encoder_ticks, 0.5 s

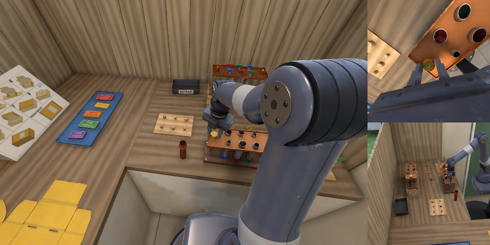R joints -15 27 93 0 61 -137, 460 107 156, 0 0 -100, -47 -88 0, 36. Torso joints 518. Base. Camera 19 167 702, 66 11 -74, 17 -99 0
1878,2351,3106,2048,2737,487,36,518,0,0,2048

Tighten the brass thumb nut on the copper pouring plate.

1877,2352,3106,2046,2737,176,36,518,0,0,2048
